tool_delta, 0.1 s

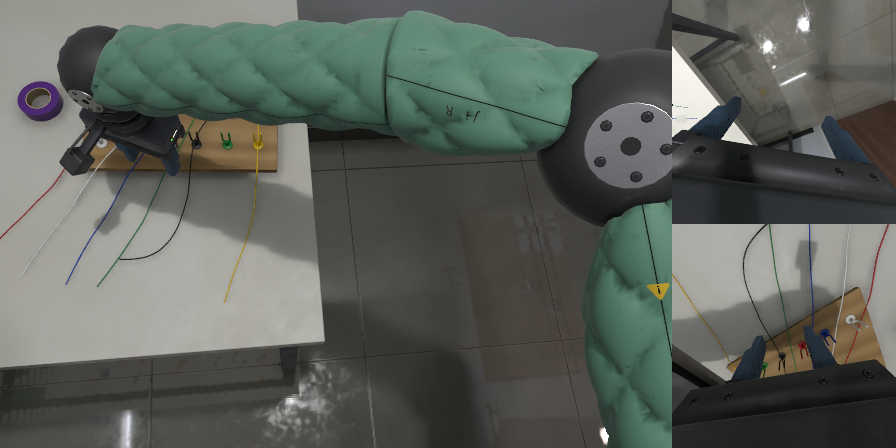R -203 715 351, 1 100 0, -94 1 33, 52. L -298 567 -153, 0 100 0, -55 0 -84, 110. Camera 1619, 7 94 34, 100 -8 0

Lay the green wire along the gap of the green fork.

R501502500499500501500 L500500500500500500500
